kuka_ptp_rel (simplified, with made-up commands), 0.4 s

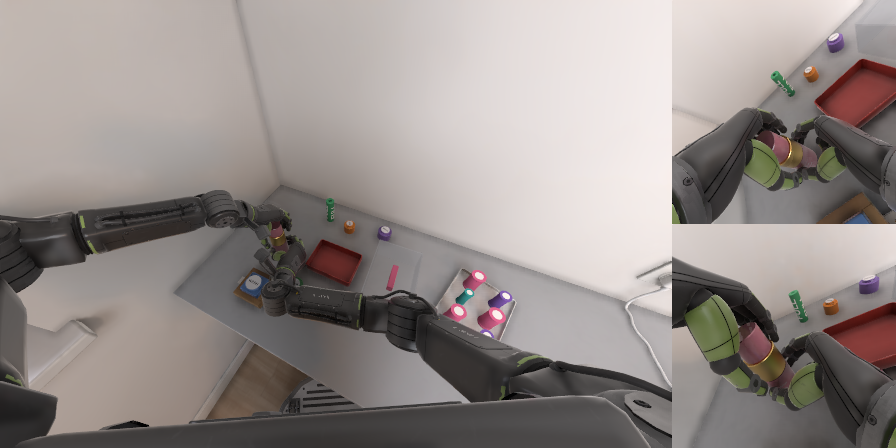R joints 36 -7 -81 69 -33 -77 163, 517 147 53, 69 54 -48, 61 -79 -2, 39, tips 15 20 124, 24 74 126, 6 73 125, -10 43 56, -22 42 51. L joints 82 47 -104 100 63 -37 29, 518 149 104, 1 0 -100, -79 61 0, 67, tips 15 -6 124, 21 -87 125, 3 -88 125, -13 -88 122, -28 -89 109. Torso joints 453. Base. Head -3 50. Camera 100 -2 638, 65 -4 -76, -6 -100 0

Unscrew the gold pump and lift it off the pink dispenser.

R: PTP_REL {A1 0.01, A2 0.01, A3 0.01, A4 0.07, A5 0.01, A6 -0.05, A7 -0.04}
R: GRIP(24.4)
L: PTP_REL {A1 -2.04, A2 -1.17, A3 4.24, A4 -9.91, A5 35.30, A6 -2.28, A7 -53.87}
